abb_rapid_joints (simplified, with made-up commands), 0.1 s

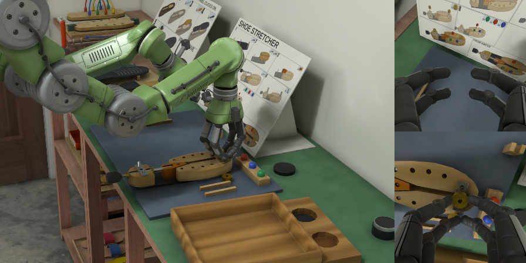R joints -14 27 16 65 127 138 131, 588 -71 69, 0 0 -100, 98 17 0, 21, tips 18 -18 146, 18 18 147, -18 8 143, -18 -6 143. L joints -14 -20 64 67 128 92 -81, 608 167 138, 61 26 -75, 40 -92 0, 28, tips 18 22 130, 18 -21 130, -18 -22 131, -18 22 131. Torso joints 740. Base. Camera -99 -1367 816, 39 82 -43, 91 -42 2
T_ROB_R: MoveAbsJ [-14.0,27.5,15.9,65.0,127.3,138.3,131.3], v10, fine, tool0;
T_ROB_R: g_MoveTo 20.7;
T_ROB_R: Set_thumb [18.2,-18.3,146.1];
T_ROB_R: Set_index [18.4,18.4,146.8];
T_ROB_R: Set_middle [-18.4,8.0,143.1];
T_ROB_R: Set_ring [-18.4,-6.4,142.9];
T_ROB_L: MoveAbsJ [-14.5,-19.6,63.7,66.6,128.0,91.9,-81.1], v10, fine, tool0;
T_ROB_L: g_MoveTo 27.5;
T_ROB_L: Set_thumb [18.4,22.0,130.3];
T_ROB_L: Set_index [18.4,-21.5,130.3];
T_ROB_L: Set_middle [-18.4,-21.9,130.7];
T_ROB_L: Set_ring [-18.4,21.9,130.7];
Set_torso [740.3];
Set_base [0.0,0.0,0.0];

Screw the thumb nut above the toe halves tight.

T_ROB_R: MoveAbsJ [-14.2,27.0,14.8,67.4,125.9,140.1,147.1], v100, fine, tool0;
T_ROB_R: g_MoveTo 5.6;
T_ROB_R: Set_thumb [18.3,-12.3,144.1];
T_ROB_R: Set_index [19.4,9.4,143.8];
T_ROB_R: Set_middle [-18.4,8.8,143.8];
T_ROB_R: Set_ring [-18.4,-7.2,143.8];
T_ROB_L: g_MoveTo 27.6;
T_ROB_L: Set_index [18.4,-21.7,130.4];
T_ROB_L: Set_middle [-18.4,-22.2,130.8];
T_ROB_L: Set_ring [-18.4,21.5,130.8];
